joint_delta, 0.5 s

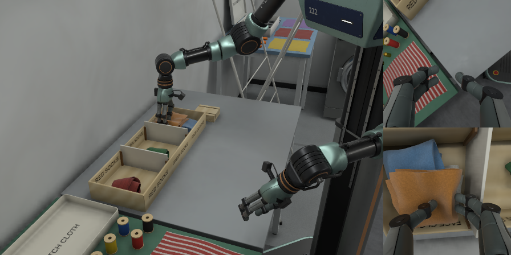R joints 13 28 64 30 -78 -60, 466 -459 81, 3 3 -100, 68 73 4, 31, tips 0 -26 145, 12 21 146, -12 21 147. L joints -11 5 98 32 -68 -5, 431 168 106, 33 -42 -85, -94 -8 -33, 29, tips 0 24 145, 12 -22 147, -12 -23 147. Torso joints 940. Base. Camera 857 807 800, -32 -81 -50, -93 37 -1

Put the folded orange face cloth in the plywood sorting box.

R480525582512439534506t500498500i500504500m500504500 L500500500500500500501t500499500i500501500m500500500 B500500500
